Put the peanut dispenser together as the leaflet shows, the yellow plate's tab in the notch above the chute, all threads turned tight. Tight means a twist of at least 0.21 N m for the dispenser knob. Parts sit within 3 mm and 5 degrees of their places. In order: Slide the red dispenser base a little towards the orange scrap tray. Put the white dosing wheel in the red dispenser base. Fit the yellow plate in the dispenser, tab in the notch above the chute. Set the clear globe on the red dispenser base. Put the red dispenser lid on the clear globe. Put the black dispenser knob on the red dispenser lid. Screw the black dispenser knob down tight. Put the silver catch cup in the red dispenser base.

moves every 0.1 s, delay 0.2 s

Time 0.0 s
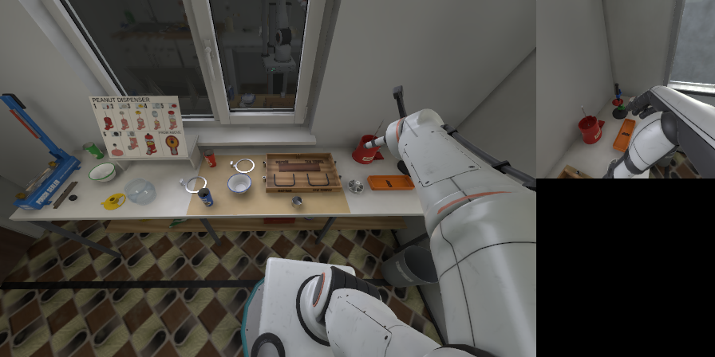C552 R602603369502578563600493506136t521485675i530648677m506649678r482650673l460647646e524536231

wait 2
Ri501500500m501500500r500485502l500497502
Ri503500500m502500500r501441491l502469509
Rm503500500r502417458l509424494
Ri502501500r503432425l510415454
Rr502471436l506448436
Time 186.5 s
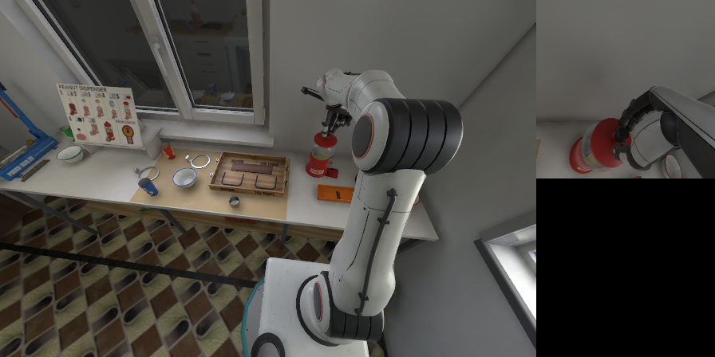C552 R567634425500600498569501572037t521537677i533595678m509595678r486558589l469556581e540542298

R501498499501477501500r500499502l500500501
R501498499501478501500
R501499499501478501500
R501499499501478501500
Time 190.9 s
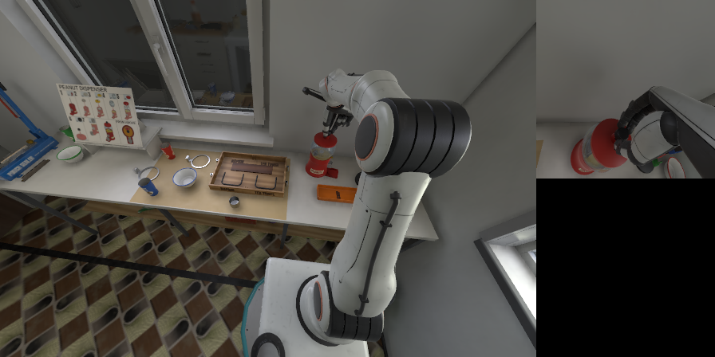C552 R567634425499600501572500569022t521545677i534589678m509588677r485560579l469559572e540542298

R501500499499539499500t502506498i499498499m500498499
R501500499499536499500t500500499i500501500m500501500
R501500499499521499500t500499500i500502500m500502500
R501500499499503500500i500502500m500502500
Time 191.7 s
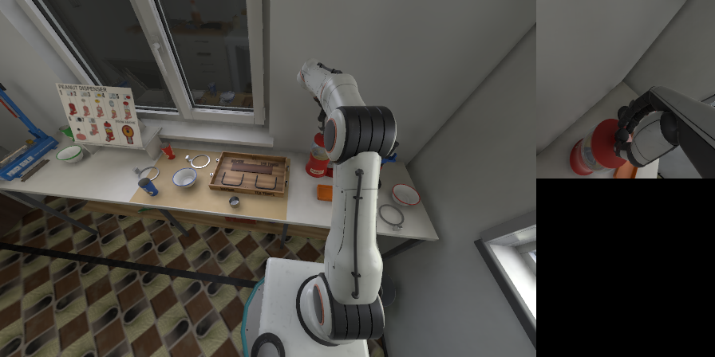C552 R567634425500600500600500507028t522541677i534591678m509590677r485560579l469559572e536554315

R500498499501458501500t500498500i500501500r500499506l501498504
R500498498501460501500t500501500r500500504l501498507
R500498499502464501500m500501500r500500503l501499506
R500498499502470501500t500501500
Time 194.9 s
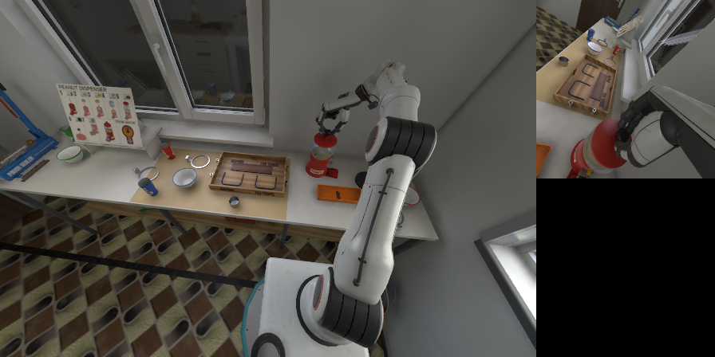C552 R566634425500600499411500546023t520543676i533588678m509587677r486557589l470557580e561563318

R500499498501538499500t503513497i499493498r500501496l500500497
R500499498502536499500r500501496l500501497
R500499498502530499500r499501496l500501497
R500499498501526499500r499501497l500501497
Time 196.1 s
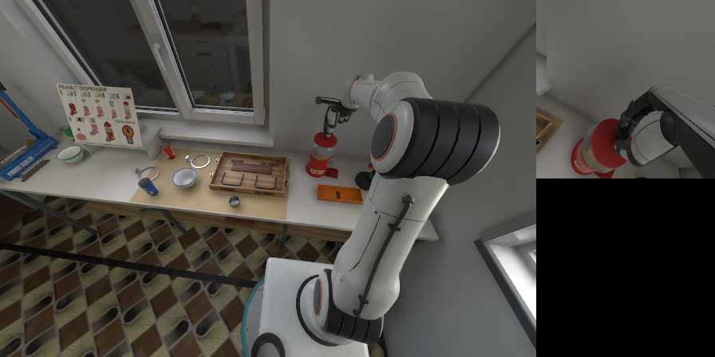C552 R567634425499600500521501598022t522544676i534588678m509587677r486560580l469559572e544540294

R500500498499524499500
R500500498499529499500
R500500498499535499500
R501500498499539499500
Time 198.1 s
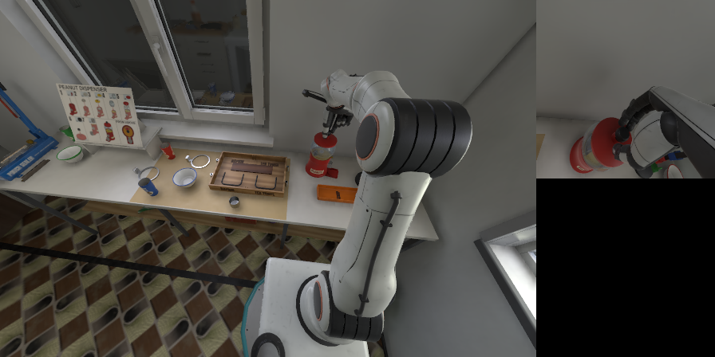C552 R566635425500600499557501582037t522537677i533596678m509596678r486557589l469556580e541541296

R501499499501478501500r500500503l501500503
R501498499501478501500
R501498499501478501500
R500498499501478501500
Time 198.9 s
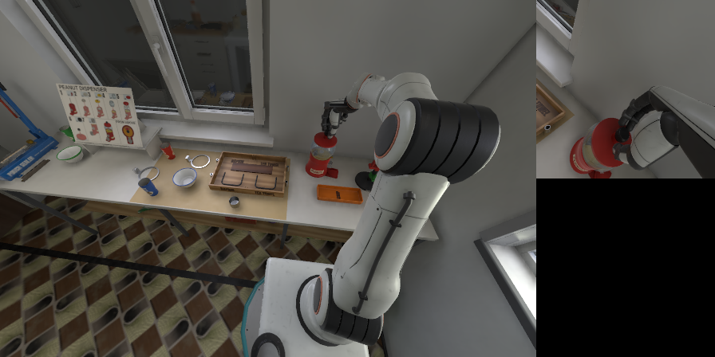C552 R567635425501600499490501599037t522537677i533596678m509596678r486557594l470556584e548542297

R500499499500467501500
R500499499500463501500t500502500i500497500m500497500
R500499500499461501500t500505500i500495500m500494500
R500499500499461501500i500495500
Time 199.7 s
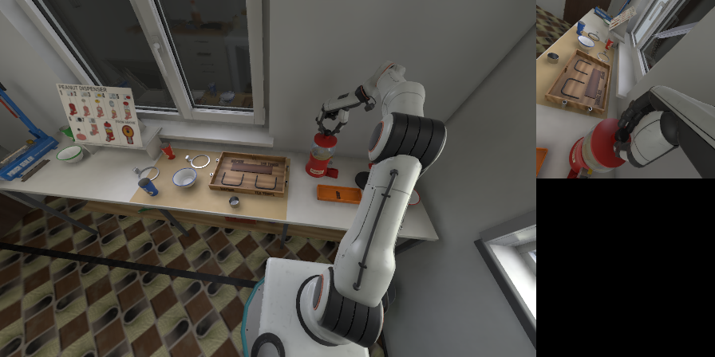C552 R566634425501600501410500544027t522542677i533590678m509590678r486557594l470556584e561562318

Rt500509497i499496498m499495497r500500496l500500497
Rt501513496i499495498m499493497l501500496
Ri499494498r500500496
R499499498500504501500t501513496i499494498m500493497r500500496l501501496
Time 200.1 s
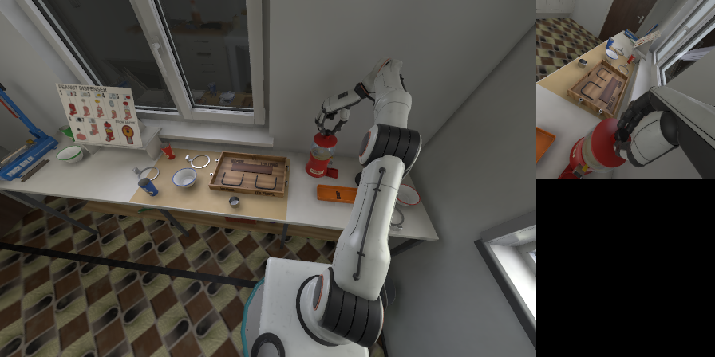C552 R566634425501600500402501522023t522543676i534588678m509588678r486557593l470556584e563573326

R499499498500514501500r499500496
R500498498500525500500t501513497r499500496l500501497
R500498499500533500500t502513497r500501496l500501497
R500499499501537500500
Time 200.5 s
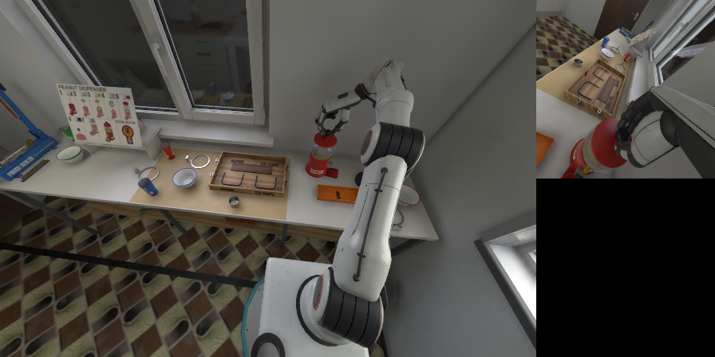C552 R566635425500600499405500530022t521544676i533587678m509588677r486557587l470557578e563569323

R500499498501538499500r500501496l500501497
R499499498501538499500
R499499498502537499500r499501497l500501497
R500499498502533499500
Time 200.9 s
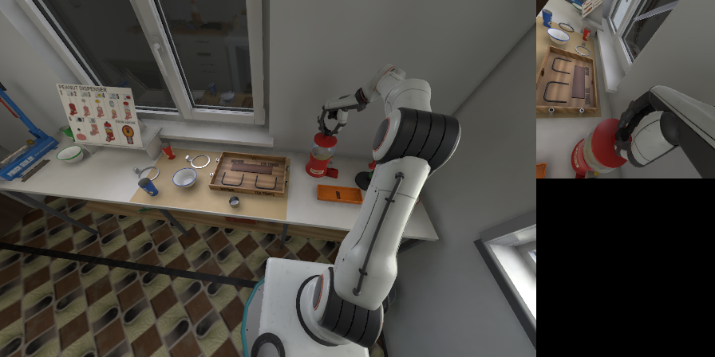C552 R566635425499600498428501569022t521544676i533587678m509588677r486558583l470558575e557553310

R500499498501528499500m500493498r500502499l500501499
R500499498501526499500
R500499498501525499500r500502499
R500499498500523499500
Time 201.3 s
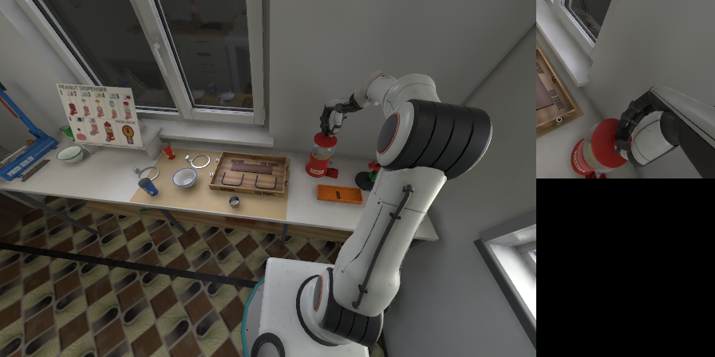C552 R567635425499600499471501596022t521545676i534587678m509588677r486558580l469559572e550544299

R500499499500523499500
R500499499500522499500
R500499498500522499500
R500499498500522499500
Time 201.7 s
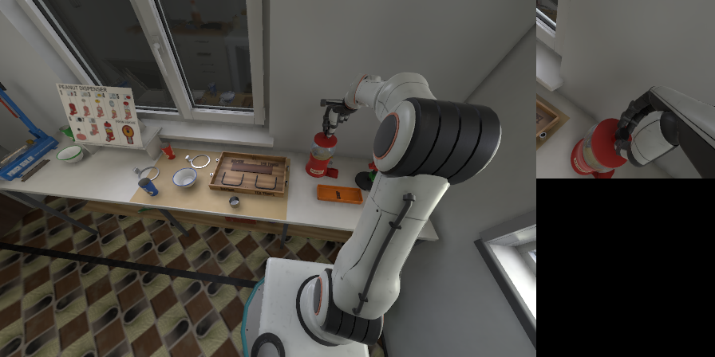C552 R567635425499600500512501599022t522545676i534588678m509588678r486560579l469560572e546541295

R500500499500523499500
R500500499500524499500
R500499499499526499500
R500500499499531499500
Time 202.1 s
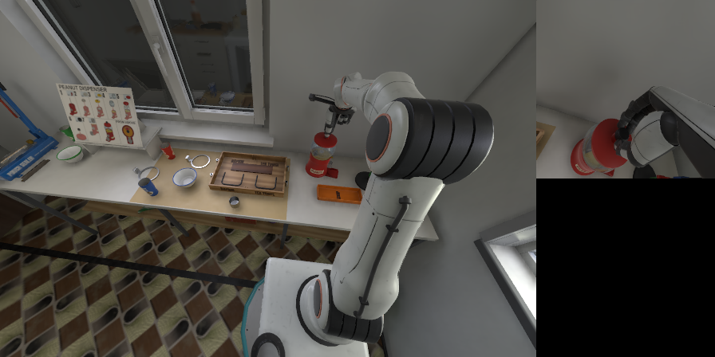C552 R567635425499600500544500590022t522545676i534588678m509588678r486560579l469560572e542540294

R501500499499536500500
R501499498499539500500
R501499499499542499500t501512497r499501500
R501499499499541499500t500506498i499497499m500497499
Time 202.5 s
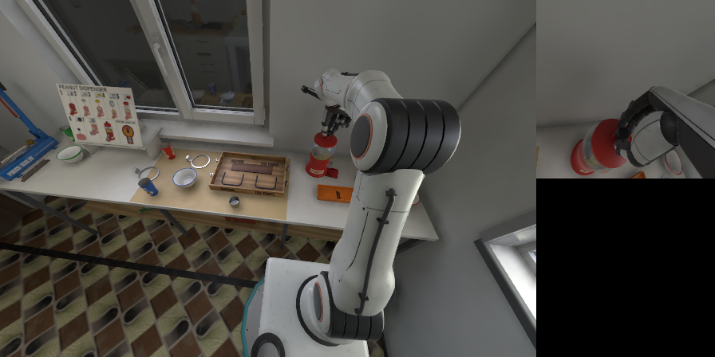C552 R567634425499600501580500560022t522544676i534588678m509588678r486560579l469560572e539543300

R501499498499536500500t500501500i500501500m500501500r501500500
R501500498498523500500t500500499i500502500r501500500
R500500498498506500500t500500499i500502500m500502500
R501500499499489500500t500499500i500503500m500503500
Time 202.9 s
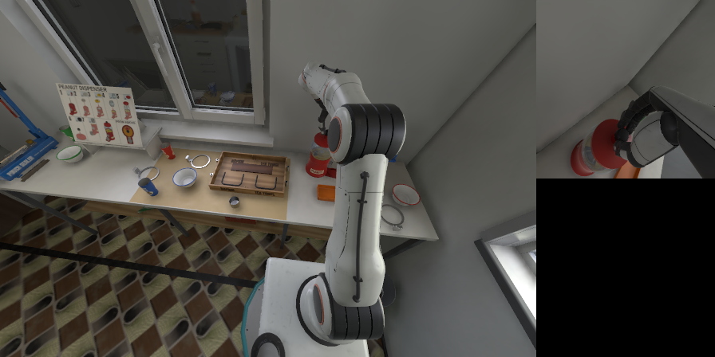C552 R567634425500600502600500505024t522542676i533588678m509588678r486561579l469560572e536553314

R501499499499475500500t500498500i500504500m500504500
R501499498500466501500t500495500i500505500m500506500r499498505l500500503
R500499498500460501500t499496500l501497507
R500499498501458501500r500496506l502495506
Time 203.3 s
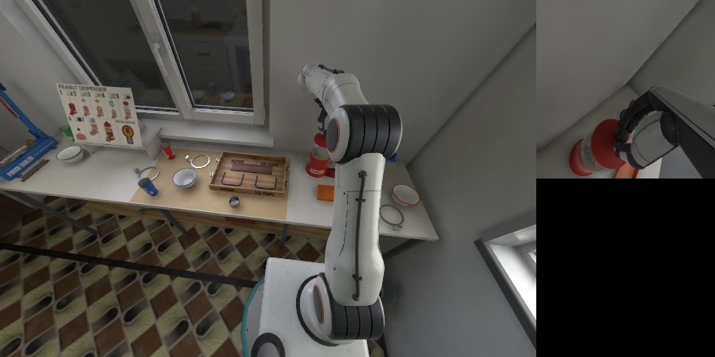C552 R567635425501600500599499510029t522540676i534591678m509590678r487561580l469560572e536552312

R499498499501460501500t500500501r500498507l501498506
R499498499502463501500i500501500r500499506l500501504
R500498499502468501500t500501500r500501505l500501504
R501498498502474501500r500500503
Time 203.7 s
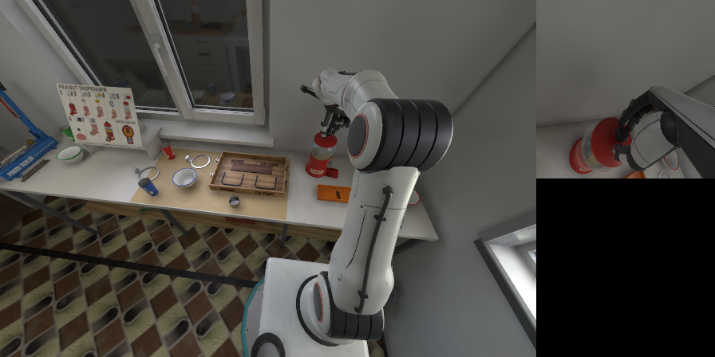C552 R567635425500600498573501569038t521536676i534595678m509595678r486557587l470555580e539543300

R501498499501476501500r500500502
R501498499501476501500l500499501
R501498499501477501500r500500501
R501498499501478501500
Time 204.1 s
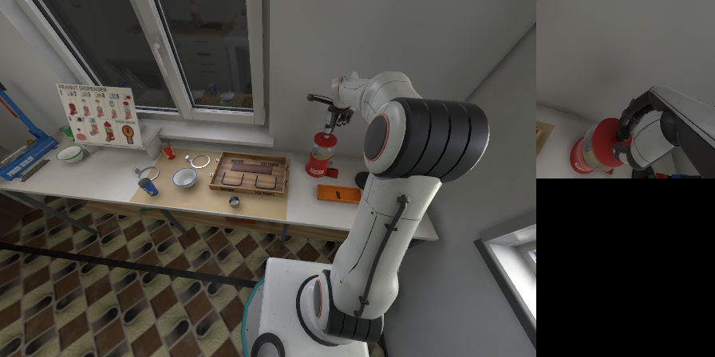C552 R566635425501600499541501591037t522537677i534596678m509596678r486557593l470556583e543541295

R501499500501478501500
R501499500501478501500
R501499499501475501500
R500498499501474502500
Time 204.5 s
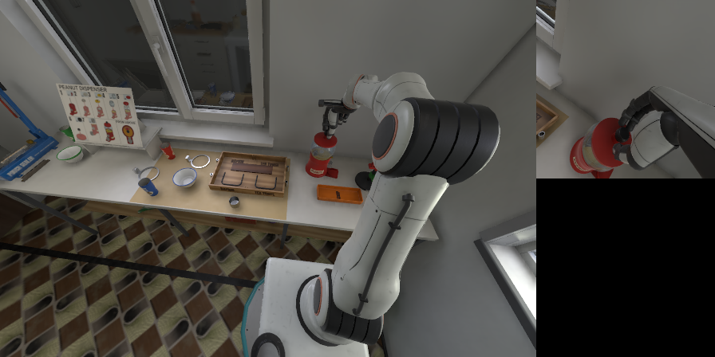C552 R567635425501600499504501600037t521537677i534596678m509596678r486557594l469556584e546541295

R500498500501473502500
R500498500500470501500
R500498500500465501500
R500499500500462501500t500504500i500497500m500496500
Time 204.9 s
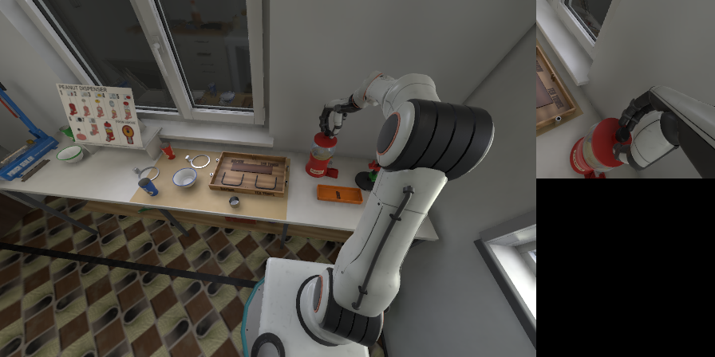C552 R567635425501600500466500594037t521537677i534596678m509595678r486557594l469556584e551544300

R500499500500461502500t500505500m500495500
R500499500499462502500i500497500m500495500
R500499500499465501500t500504500i500496500m500495500
R499499499499469501500t500504500m500495500
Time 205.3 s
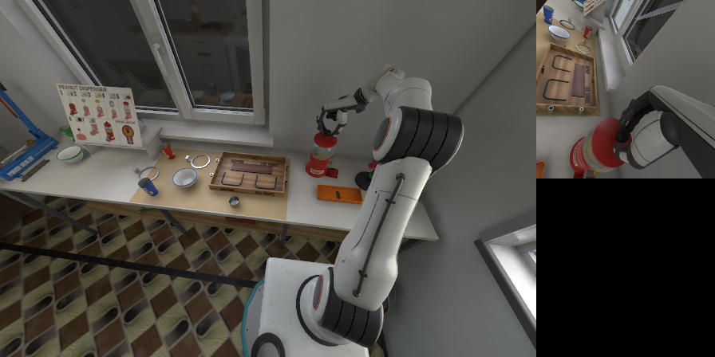C552 R566635425501600500422501563031t522540677i534593678m509592678r486557594l469556584e558555312

R499499499499478501500t500499500i500496500m500495500
Ri500496501m500501500
R499499498499498501500t500505499i500499500m500498499l501500500
Rt500512498i499497499m500496498r500501496l501500497
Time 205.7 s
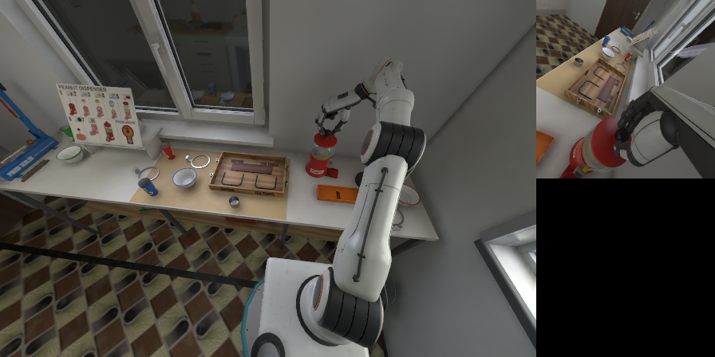C552 R566635425501600501403501523025t522542677i534590678m509587678r486557594l469556584e563571325

Rt501514497i499496498m500494498r500500496l501501496
R499499499500507500500t501511497r500500496
R499499499500519500500t501509498i499497499r500500496l501501496
R499499498500528500500t501511497i499496498m499494497r500500496
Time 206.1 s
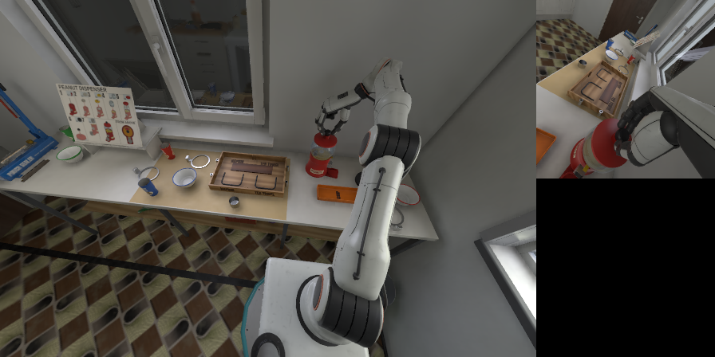C552 R566635425500600500402500522023t521544677i533589678m509588678r486557591l470556582e563573326

R500499498501535500500t502513496m499493497r500501496l500501497
R500499499501538500500t502514496i499495498r499501496l500501497
R500499498502539499500r499501496l500501497
R499499498502538499500r500501496l500501497
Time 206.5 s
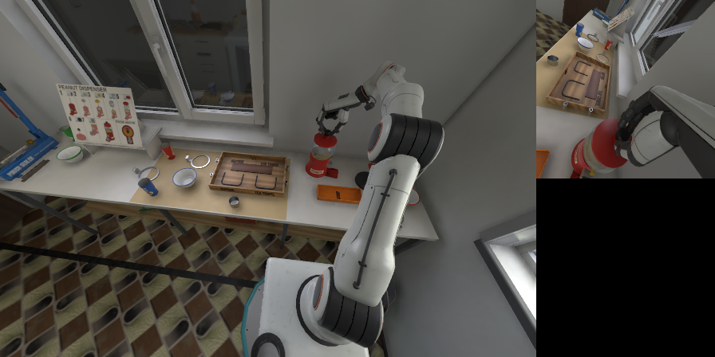C552 R566635425500600498417501556022t521544676i533589677m508587677r486557586l470557577e560559315

R500499498502535499500r500501497l500501497
R500499499501530499500
R500499499501526499500r499502499
R500499499501525499500
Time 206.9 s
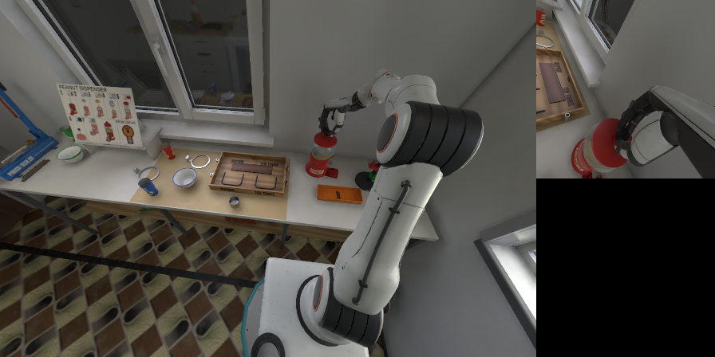C552 R566635425499600499460501592022t522545676i533589677m508587677r486558581l469559573e552546302

R500499498501524499500
R500499498500523499500t500513497r500502499
R500499499500522499500
R500499499500522499500
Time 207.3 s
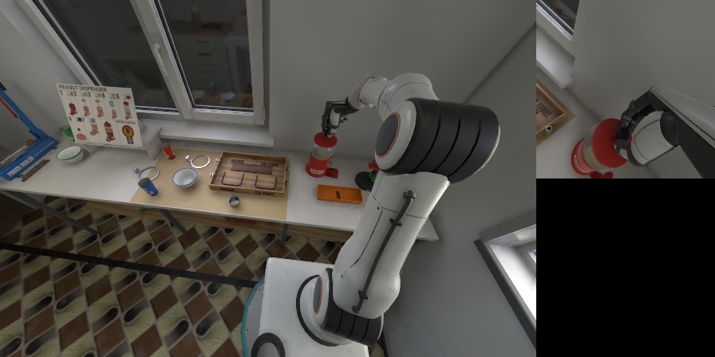C552 R566635425499600500498500600022t522545676i533589677m508587677r486560580l469559572e547542296

R500499498500522499500
R500500499500523499500
R501500499500523499500
R501499498500523499500
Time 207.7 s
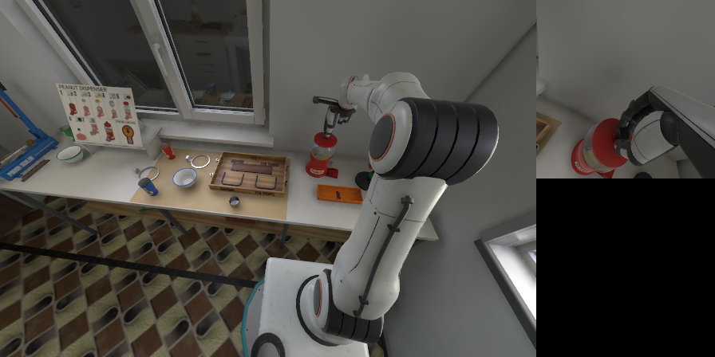C552 R566635425499600500531500595022t522545676i533590677m508587678r486561579l469559572e544540294

R501500499499528499500
R501500499499534500500
R501500498499538499500
R502500498499540499500
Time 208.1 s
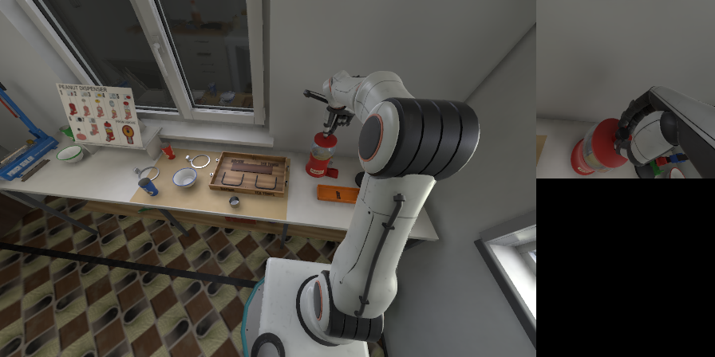C552 R566635425499600500564500576022t522545676i533590677m508587678r486561579l469559572e540541297

R502499498499541499500t499509497i500495499m500494498
R502499498499538499500t499503499i500499500m500498500
R502500498499532500500t500501500i500501500m500501500
R501500498t500501500i500503500m500503500
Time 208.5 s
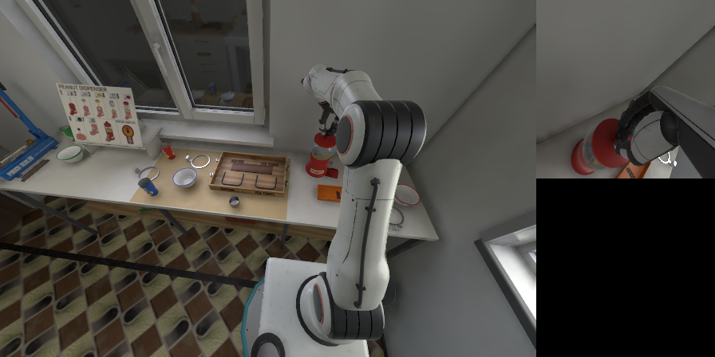C552 R567635425499600501596500527022t523545677i534589677m508587677r486561579l469559572e537549308

R501500499498499500500t501500500i500503500m500503500
R501499499499483500500t501499499i500503500m500503500
R501500499499471500500t501496499i500505500m500506500r500499502l500499502
R501499498500463500500t500495499i500504500m500506500r500500505
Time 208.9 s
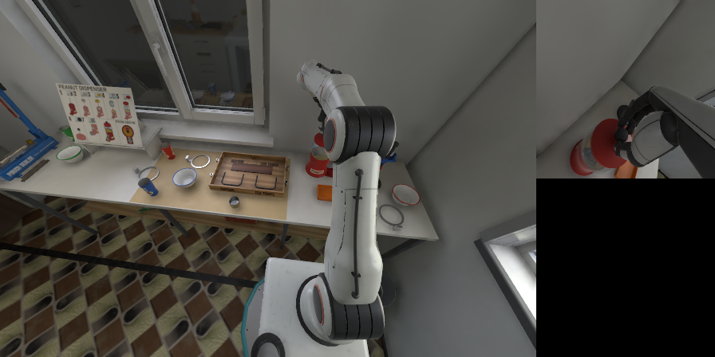C552 R567635425500600501600500501027t521542677i534592677m508589678r486561579l469559572e536555316

R500499499501459501500t500496500i500501500r500497508l501497507
R500498499501459501500t499499500r500499504l501499504
R500498499501460501500r500496506l502497505
R500497499501465501500r500497505l501498504
